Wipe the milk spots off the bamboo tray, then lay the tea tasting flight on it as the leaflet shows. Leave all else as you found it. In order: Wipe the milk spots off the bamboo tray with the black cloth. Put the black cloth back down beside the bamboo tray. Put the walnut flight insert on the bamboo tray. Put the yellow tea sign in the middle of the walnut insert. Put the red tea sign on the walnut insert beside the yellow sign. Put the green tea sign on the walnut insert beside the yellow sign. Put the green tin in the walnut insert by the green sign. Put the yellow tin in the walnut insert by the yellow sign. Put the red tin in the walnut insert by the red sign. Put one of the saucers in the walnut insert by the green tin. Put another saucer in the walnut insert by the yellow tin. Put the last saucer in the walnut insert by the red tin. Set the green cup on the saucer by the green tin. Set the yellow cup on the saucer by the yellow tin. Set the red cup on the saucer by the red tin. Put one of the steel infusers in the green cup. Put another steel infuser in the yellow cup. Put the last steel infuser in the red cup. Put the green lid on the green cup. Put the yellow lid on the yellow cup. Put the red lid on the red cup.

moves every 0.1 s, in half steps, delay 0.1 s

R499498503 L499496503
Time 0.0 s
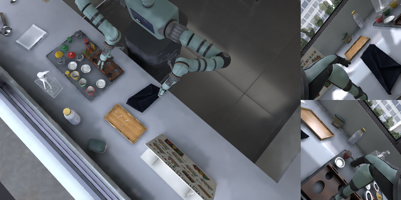C570 R442837432500600500433500425081t513490603i518589604m503590605e409767501 L529833386500600500567500574081t513510603i518411604m503411605e611814425

L510496501500498500500
L525498495500494500500
L549498488500490500500
L573498483500486500500
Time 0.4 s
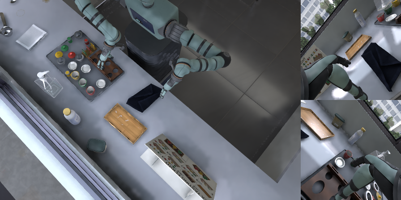C570 R442837432500600500433500425081t513490603i518589604m503590605e409767501 L533833385500600500565500576081t513510603i518411604m503411605e612815427

L595500480500480500500
L614500481499476498500
L618500488499476498500
L615500498499476498500
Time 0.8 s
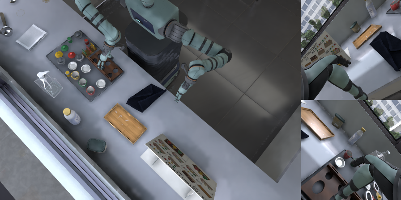C570 R442837432500600500433500425081t513490603i518589604m503590605e409767501 L552833381499600500554500584081t513510603i518411604m503411605e618824438

R499496503 L601500504499480498500e511528551
L582498506501484497500e508520537
L559498505501488497500e502514524
L540498505499492498500e501510518
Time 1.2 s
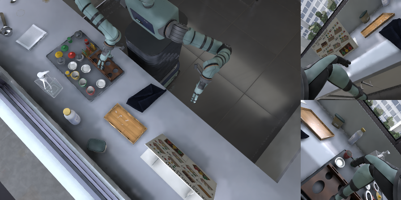C570 R442838432500600501433500425081t513490603i518589604m503590605e409767501 L575834380500600500540500592081t513510603i518411604m503411605e621830450

L522496506500496500500
hold
L501496502
hold
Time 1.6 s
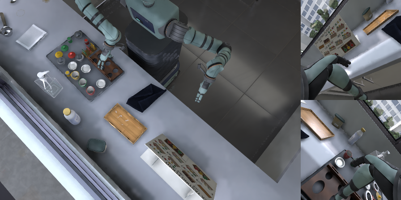C570 R442837432500600500433500426081t513490603i518589604m503590605e409767501 L579834381499600500538500593081t513510603i518411604m503411605e621832453

hold
hold
hold
L500492504
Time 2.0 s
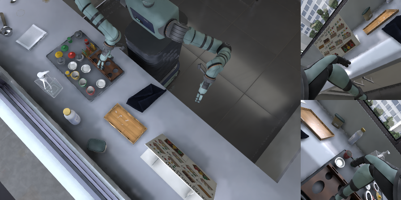C570 R442837432500600500433500426081t513490603i518589604m503590605e409767501 L579834381500600500538500593081t513510603i518411604m503411605e621832453

L499492505
hold
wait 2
R502498503499500498500
R507502508500502493500
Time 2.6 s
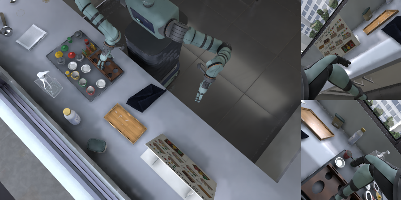C570 R442837432500600500433500426081t513490603i518589604m503590605e409767501 L579834381500600500538500593081t513510603i518411604m503411605e621831453

R514508513503504485500
R522512515507508475500e490510503
R533514520508512465500e490512503
R544514523509516456500e485514506
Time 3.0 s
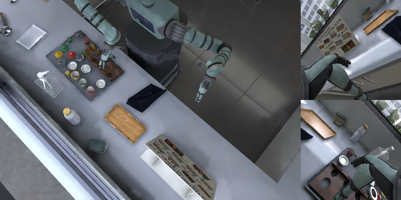C570 R445839434511599503431510428081t513490603i518589604m503590605e407768501 L579834381500600500538500593081t513510603i518411604m503411605e621831453

R553510527511520447500e481520507
R561504529515524438500e474526511
R568494530517530430500e475526512
R572482525520536424500e470532515
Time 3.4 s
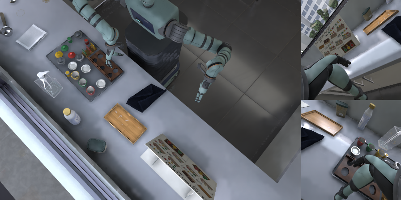C570 R456842438543590506430537438081t513490603i518589604m503590605e403772503 L579834381500600500538500593081t513510603i518411604m503411605e621831453

R571464519524544417500e470538515
R567446512527550411500e470540520
R557432502533556405500e468540521
R538418490538560402500e467544526
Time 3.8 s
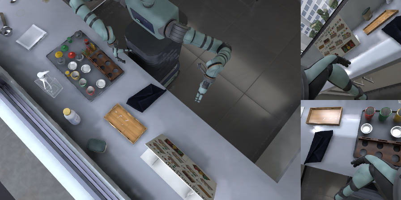C570 R475834442590543494457586471081t513490603i518589604m503590605e397779506 L579834381500600500538500593081t513510603i518411604m503411605e621831453

R515410478544566401500e468546528
R487406466550570399500e470546531
R461414456556572396500e469550534
R435428452560572396500e471548538
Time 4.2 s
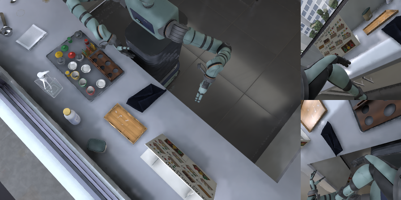C570 R479813435586484451524597509081t513490603i518589604m503590605e391787513 L579834381500600500538500593081t513510603i518411604m503411605e621831453

R413452453566572397500e474550538
R397474458569570400500e478546538
R393500467570566402500
R399524482573564407500
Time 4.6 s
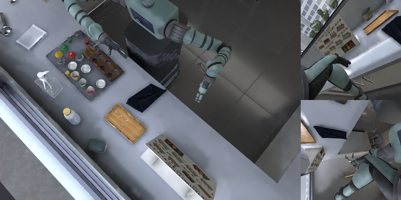C570 R459802423526476406589544514081t513490603i518589604m503590605e386795521 L579834381500600500538500593081t513510603i518411604m503411605e621831453

R413544497573560414500e487538530
R433560516572556421500e489542525
R453572534575550429500e491536524
R471576549573542439500e495530519
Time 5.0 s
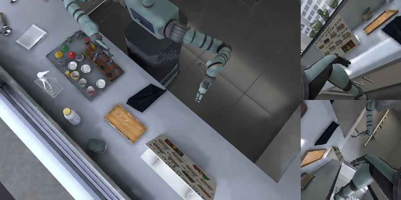C570 R439813421482530406595482476081t513490603i518589604m503590605e383803528 L579834381500600500538500593081t513510603i518411604m503411605e621831453

R489574562571536447500e497522515
R502568571567530457500e497516515
R509558576563524466500e498514513
R514548577559518470500e499514510
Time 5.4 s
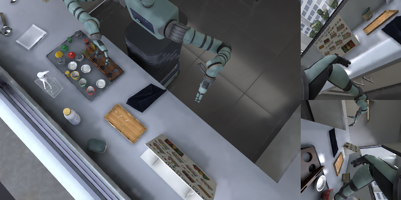C570 R435831435482580443572471437081t513490603i518589604m503590605e382808532 L579834381500600500538500593081t513510603i518411604m503411605e621831453

R515540574553514476500e499514510
R514530568547512482500e500512507
R514522561539508487500e500508504
R512514553532504491500e499506505
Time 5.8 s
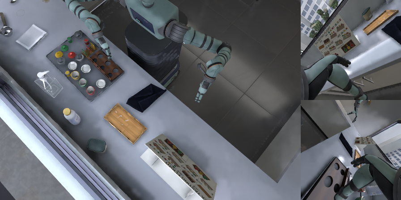C570 R439841452494598480559487420081t513490603i518589604m503590605e381811535 L579834381500600500538500593081t513510603i518411604m503411605e621831453

R509510539524502493500e499506503
R506504527516502495500e500504500
R504500514
hold
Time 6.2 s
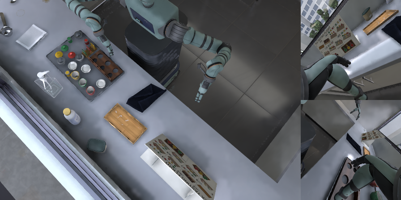C570 R441844461500600499557499418081t513490603i518589604m503590605e381812536 L579834381500600500538500593081t513510603i518411604m503411605e621831453

R499498503502500499500
hold
hold
hold
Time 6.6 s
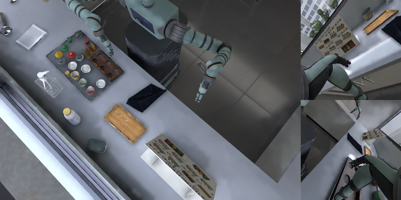C570 R441845462500600500556500417081t513490603i518589604m503590605e381812536 L579834381500600500538500593081t513510603i518411604m503411605e621831453

hold
R500494504
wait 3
B500501500
B501507500
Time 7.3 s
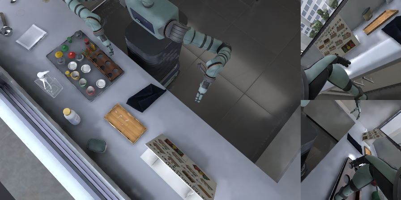C570 R441844462500600500556500417081t513490603i518589604m503590605e381812536 L579834381500600500538500593081t513510603i518411604m503411605e621831453

B502517499
B504527499
B505536499
B506543499
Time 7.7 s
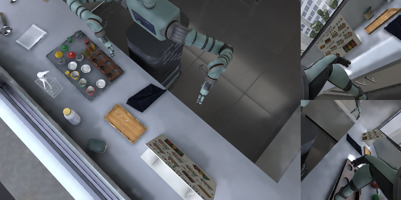C570 R443844459501600500556499417081t513490603i518589604m503590605e386812531 L581833378500600499538500593081t513510603i518411604m503411605e626831448

B507551498
B508557498
B509561498
B509565498
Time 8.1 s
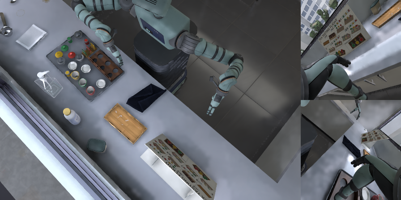C570 R459844441500600500556500417081t513490603i518589604m503590605e400812515 L596833359500600500538500592081t513510603i518411604m503411605e639831430

B509567498
B510567498
B509566498
B508563498
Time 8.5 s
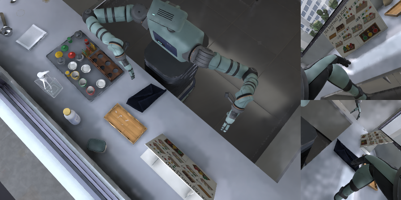C570 R477844418500600500555500417081t513490603i518589604m503590605e418812493 L615834336500600500539500592081t513510603i518411604m503411605e657831407

B508558498
B508552498
B507546499
B505538499
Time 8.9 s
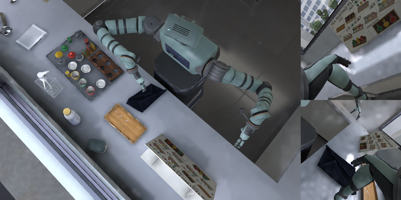C570 R494844398500600501555500416081t513490603i518589604m503590605e435812474 L630834315499600500540500592081t513510603i518411604m503411605e674831386

B504529499
B503520499
B502511500
hold
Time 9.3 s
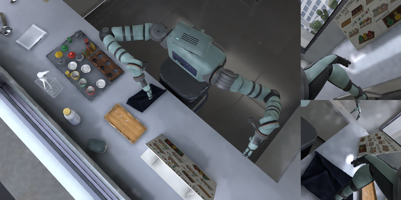C570 R502844388500600501555500416081t513490603i518589604m503590605e444812465 L639834304499600500540500592081t513510603i518411604m503411605e682831376

hold
hold
hold
hold
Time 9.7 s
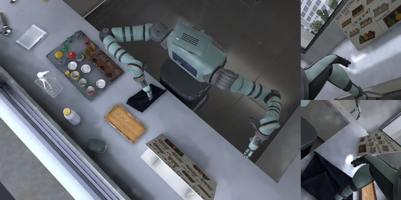C570 R502844388500600500555500416081t513490603i518589604m503590605e444812463 L638833304500600500540500592081t513510603i518411604m503411605e682831375

hold
hold
hold
R499514505
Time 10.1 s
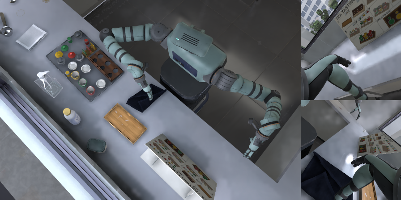C570 R502844387500600500555500416081t513490603i518589604m503590605e444812463 L639834304500600500540500592081t513510603i518411604m503411605e682831375

R499532505
R499550505
R498560504
R499562503
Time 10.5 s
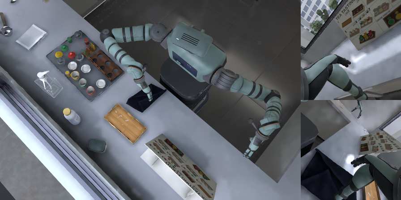C570 R502851388500600500555500416081t513490603i518589604m503590605e444817464 L639834304500600500540500592081t513510603i518411604m503411605e682831375

R500556504498500501500
R500540504
R500526504
R499512503
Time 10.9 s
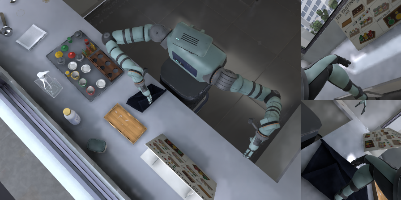C570 R502863388500600500555500416081t513490603i518589604m503590605e445825466 L639834304500600500540500592081t513510603i518411604m503411605e682831375

hold
hold
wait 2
R501500502t500502501i500498501m500497500
R501502502t500505501i500495501m500495500
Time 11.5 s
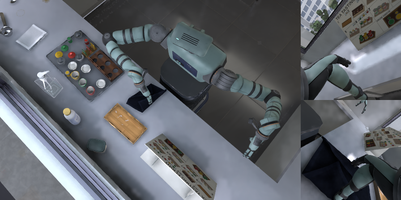C570 R502865388500600500555500416081t513489603i518589604m504590605e446826466 L639834304500600500540500592081t513510603i518411604m503411605e682831375

Rm500495500
R499500503t500505501i500494501m500494501
Rt500507500i500494500m500494500
R499502503i500494500
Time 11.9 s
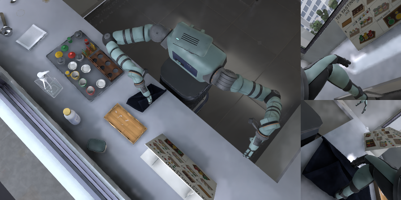C570 R502865388500600500555500416078t513494604i518584605m504585605e446827466 L639834304500600500540500592081t513510603i518411604m503411605e682831375

Rt500506500i500495500m500495500
R499502503t500506500i500494500m500494500
Rt500507500i500493500
Rt500507500m500495500
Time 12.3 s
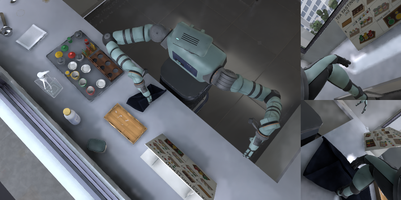C570 R502866388500600499555499416066t513500604i518578605m504579605e446827466 L639834304500600500540500592081t513510603i518411604m503411605e682831375

R499502503t500507500i500493500m500494500
Rt500507501i500493501
Rt500506501m500495501
Rt500505500i500494500m500495500
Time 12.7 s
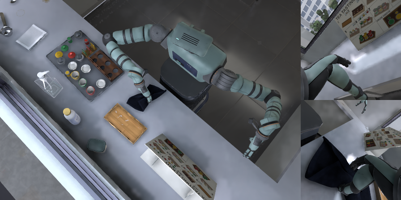C570 R502866388500600499555499416053t513508604i517572605m504573605e446827466 L639834304500600500540500592081t513510603i518411604m503411605e682831375

Rm500495501
Rt500503500m500495501
Rt500504500i500495500m500495500
Rt500504500i500495500m500495500
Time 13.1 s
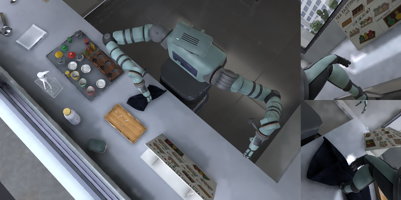C570 R502866388500600499555499416045t513511604i517568605m504569605e446827466 L639834304500600500540500592081t513510603i518411604m503411605e682831375

Rt500504500i500495500m500495500
Rt500504500i500495500m500496500
Rt500504500i500495500m500495500
Rt500504500
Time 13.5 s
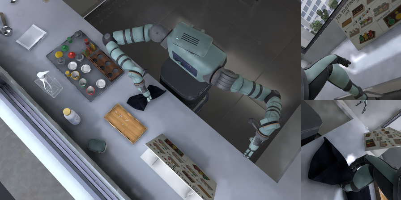C570 R502866388500600499555499416038t512514604i517564605m504564605e446827466 L639834304500600500540500592081t513510603i518411604m503411605e682831375

Rt500504500i500496500m500496500
Rt500504500i500496500m500496500
Rt500505500i500495500m500496500
Rm500496500
Rt500505500i500495500m500496501
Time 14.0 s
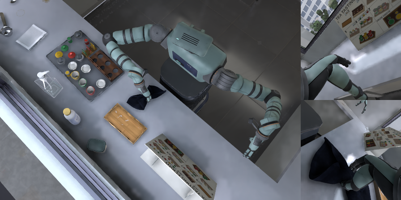C570 R502866388500600499555499416031t512517605i517560605m504560605e446827466 L639834304500600500540500592081t513510603i518411604m503411605e682831375

Rt500506500i500495500m500496501
Rt500506500i500495500m500495500
Rt500507500i500494500m500494500
Rt500502499i500493499
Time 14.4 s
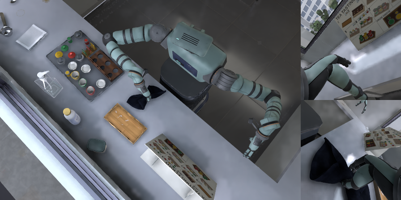C570 R502866388500600499555499416024t512520605i517556606m504556606e446827466 L639834304500600500540500592081t513510603i518411604m503411605e682831375

Ri500492499m500494499
Rt501510498i500494499m500497499
Rt502522494i500488496m500495497
Rt503532489i499483493m500492496
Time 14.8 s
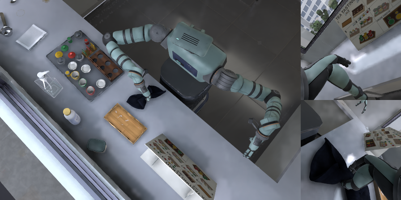C570 R502866388500600499555499416021t512519605i518553606m504553605e446827466 L639834304500600500540500592081t513510603i518411604m503411605e682831375

R500502504t504533486i499481491m500491496
Rt504531487
Ri499482492
Rt504529488
R499502503
hold
Rt505529487i501481492m501491496
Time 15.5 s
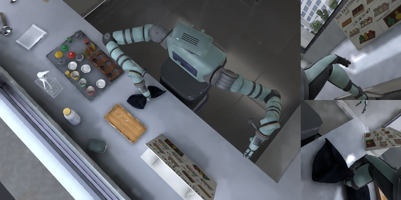C570 R502866388500600500555500416014t511525604i516551605m503553604e446827466 L639834304500600500540500592081t513510603i518411604m503411605e682831375

hold
Rm501491497
Ri495483493
Rm499491497
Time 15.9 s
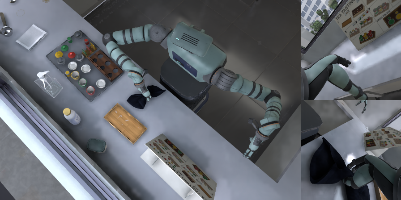C570 R502866388500600500555500416013t514525604i524550605m505552604e446827466 L639834304500600500540500592081t513510603i518411604m503411605e682831375

R499494503t502530487
R499480503i495482492
R499464503m501490496
R499442503i496481492m501490496
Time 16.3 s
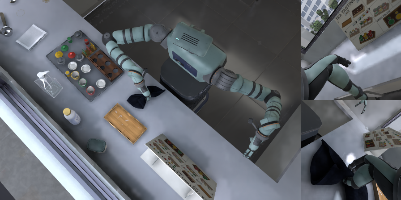C570 R502863388500600500555500416013t513526604i520551605m503552605e445825466 L639834304500600500540500592081t513510603i518411604m503411605e682831375

R497424499500502500500
R485420490500506500500
R468428482500512500500t503530487
R445452470500520500500
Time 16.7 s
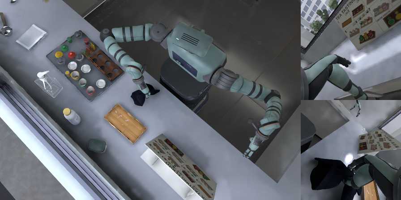C570 R499848386500600499552500414013t513526604i522550605m504552605e444815465 L639834304500600500540500592081t513510603i518411604m503411605e682831375

R426474458500526500500
R418490454500530500500
R416498450500532500500m500489496
R413502450500534500500
